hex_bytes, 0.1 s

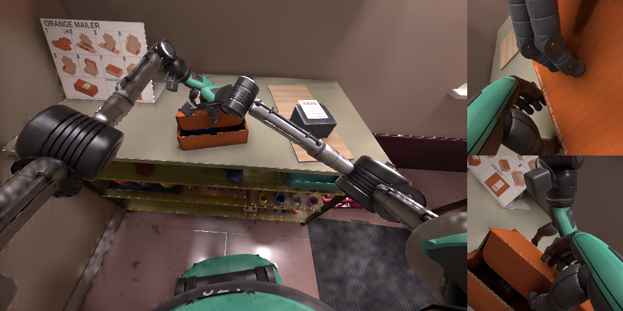R -76 325 417, -20 94 27, -39 -33 86, 50, tips 15 14 125, 21 78 125, 4 78 125, -13 79 122, -28 81 109. L -108 374 535, -7 98 17, -97 -3 -23, 50, tips 15 -14 124, 21 -80 126, 4 -79 126, -13 -80 122, -27 -82 110. Base. Head -7 44. Camera 438, 2 79 61, 100 -2 0

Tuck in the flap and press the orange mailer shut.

8027E582C81A7F9801A0080080080080080080080080080080080080080080080080080080080080080079580080080080E80C7FD800800800800800800800800800800800800800800
